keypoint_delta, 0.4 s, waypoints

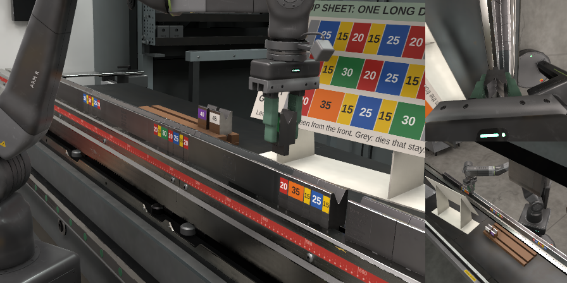R 120 209 868, 0 100 0, -83 0 -56, 36. Base. Camera 339, 1 25 97, 100 -3 0

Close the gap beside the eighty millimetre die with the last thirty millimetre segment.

R573499354472500479531500519 B500500500
